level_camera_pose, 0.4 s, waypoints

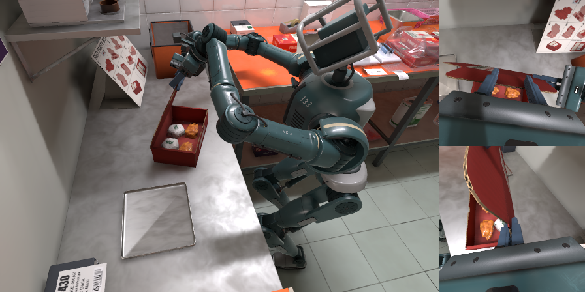R -153 593 915, -33 63 -70, -93 -34 13, 3. L -135 493 813, -63 77 12, 18 0 98, 55. Base. Camera 1588, 2 71 70, 100 -3 0
R462648479467563430407466513003 L466623453437577512518500598055 B500500500

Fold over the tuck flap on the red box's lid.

R462648479468563430407466512000 L475637453438577512518500598055
